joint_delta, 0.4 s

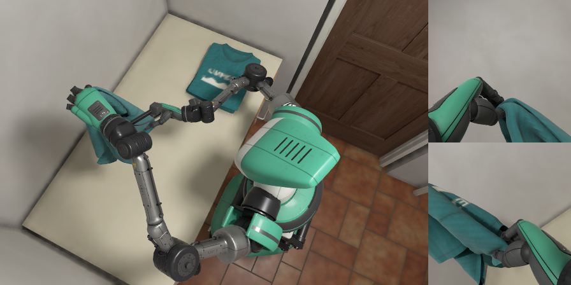R joints 78 39 -58 125 21 -59 143, 540 41 1173, 40 91 -13, 91 -41 -1, 0, tips 14 40 124, 22 51 126, 2 48 126, -12 46 121, -28 87 110. L joints 147 39 -90 78 77 -51 36, 608 128 1466, 73 -19 -65, -62 18 -76, 1, tips 16 -36 125, 22 -52 126, 4 -52 126, -13 -48 122, -28 -49 109. Torso joints 214. Base. Camera 143 349 2187, 14 -33 -93, -90 -43 2

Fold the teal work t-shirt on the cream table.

R541537537503587518480500t506537480i497478489m504488493r500500500l500502499 L487598517524594523373499t504459479i497526488m501512494r500499500l500499500 T499 B500500500
